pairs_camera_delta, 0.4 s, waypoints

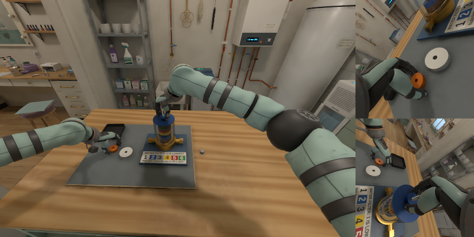R -59 -8 543, 0 81 59, -69 -42 59, 27, tips 13 19 104, 18 59 105, 4 60 105. L -294 136 610, 0 81 59, -45 53 -72, 47, tips 12 -9 104, 18 -69 105, 4 -68 105. Base. Head 1 28. Camera 489, 0 -81 -59

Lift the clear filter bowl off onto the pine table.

R: position x=+0 y=-4 z=-2 grip=-15 thumb thumb_x=+1 thumb_y=+12 thumb_z=-3 index index_x=+0 index_y=-9 index_z=-2 middle middle_x=+0 middle_y=-5 middle_z=-1 | L: position x=-1 y=+1 z=+1 rotation rx=+0.0 ry=-0.6 rz=-0.3 grip=+9 thumb thumb_x=+0 thumb_y=+4 thumb_z=+0 index index_x=+0 index_y=-5 index_z=+0 middle middle_x=+0 middle_y=-3 middle_z=+0 | base forward=+0 left=+0 turn_left=+0.0
